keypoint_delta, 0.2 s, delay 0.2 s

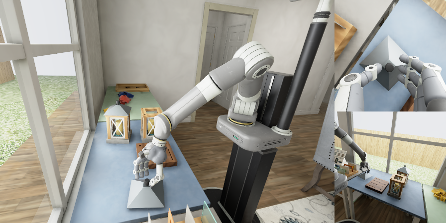R -60 565 593, -25 95 -17, -72 -7 69, 44, tips 0 -35 176, 30 32 178, 0 32 178, -30 32 178. Base. Camera 665, 2 36 93, 100 -6 0

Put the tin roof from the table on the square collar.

R501512501503500496496499502t500500500i500500500m500501500r500500500 B500500500
